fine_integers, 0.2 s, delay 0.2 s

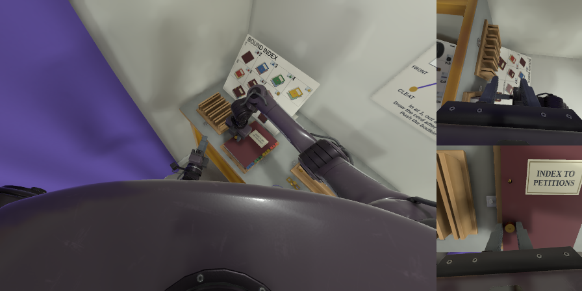R 495 -53 56, 0 0 -100, -66 -75 0, 25. L 430 87 113, 98 -21 -5, 5 -1 100, 40. Base. Camera 115 5 763, 42 3 -91, 8 -100 0
49472,-5269,5576,29390,-11042,-3,2482,43039,8744,11268,13441,10853,10320,4006,0,0,0

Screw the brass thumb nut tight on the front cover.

49469,-5282,5575,31268,2520,8,2482,43051,8738,11261,13447,10851,10326,4006,-8,18,1
